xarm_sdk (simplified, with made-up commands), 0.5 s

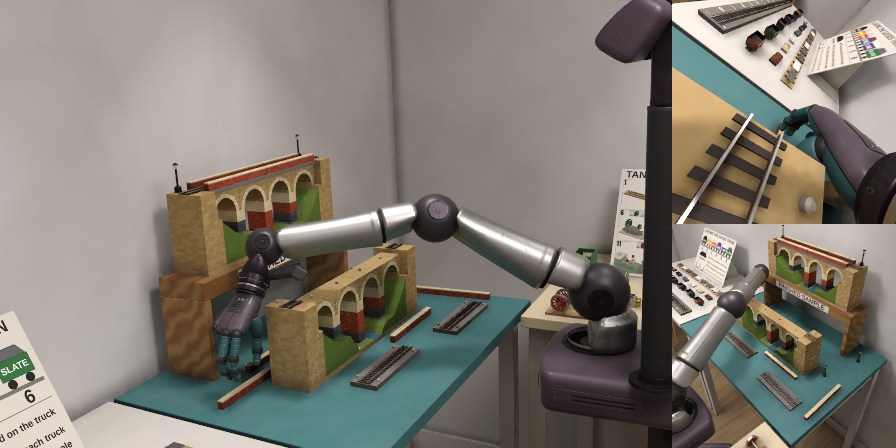R 655 374 58, 0 0 -100, 5 100 0, 57, tips 15 11 124, 24 83 126, 6 82 126, -10 40 66, -22 39 60. Camera -161 1477 643, 46 -86 -23, -88 -46 -6
arm.set_servo_cartesian([654.5, 374.5, 57.7, -179.9, 0.0, 176.9])
arm.set_gripper_position(503)
arm.move_thumb(15.2, 11.0, 124.4)
arm.move_index(23.6, 83.1, 125.6)
arm.move_middle(6.1, 82.4, 125.5)
arm.move_ring(-9.8, 40.1, 65.8)
arm.move_little(-21.5, 39.1, 59.5)

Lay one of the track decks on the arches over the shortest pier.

arm.set_servo_cartesian([568.8, 407.8, 79.9, -180.4, -0.3, 157.6])
arm.set_gripper_position(631)
arm.move_thumb(15.2, 3.4, 124.1)
arm.move_index(23.5, 89.9, 125.3)
arm.move_middle(6.0, 89.9, 125.3)
arm.move_ring(-9.9, 40.1, 65.9)
arm.move_little(-21.2, 39.1, 58.8)
